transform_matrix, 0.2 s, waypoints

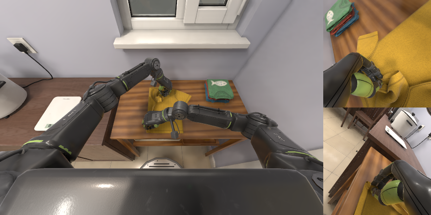R 326 66 25, 1 22 -97, 3 97 22, 0, tips 16 42 123, 22 57 126, 4 54 124, -12 51 122, -28 53 109. L 556 -9 29, 0 23 -97, 2 97 23, 0, tips 16 -44 122, 21 -57 125, 4 -56 124, -12 -54 122, -28 -56 109. Base. Head 0 57. Camera 93 -1 596, 54 0 -84, 0 -100 0
right matrix: -1.000 0.027 0.012 0.326 0.029 0.974 0.223 0.066 -0.006 0.223 -0.975 0.025; gripper: 0.000; thumb: 0.016 0.042 0.123; index: 0.022 0.057 0.126; middle: 0.004 0.054 0.124; ring: -0.012 0.051 0.122; little: -0.028 0.053 0.109
left matrix: -1.000 0.021 0.003 0.556 0.021 0.973 0.229 -0.009 0.002 0.229 -0.973 0.029; gripper: 0.000; thumb: 0.016 -0.044 0.122; index: 0.021 -0.057 0.125; middle: 0.004 -0.056 0.124; ring: -0.012 -0.054 0.122; little: -0.028 -0.056 0.109
base: 0.000 0.000 0.000
head: 0.001 1.002

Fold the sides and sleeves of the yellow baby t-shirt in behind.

right matrix: -1.000 0.027 0.011 0.326 0.028 0.986 0.164 0.061 -0.007 0.164 -0.986 0.025; gripper: 0.011; thumb: 0.015 0.034 0.125; index: 0.021 0.060 0.126; middle: 0.004 0.060 0.125; ring: -0.012 0.059 0.122; little: -0.028 0.061 0.109
left matrix: -1.000 0.021 0.002 0.556 0.021 0.985 0.170 -0.014 0.002 0.170 -0.985 0.029; gripper: 0.014; thumb: 0.015 -0.032 0.124; index: 0.021 -0.061 0.125; middle: 0.004 -0.062 0.126; ring: -0.012 -0.062 0.122; little: -0.028 -0.063 0.109
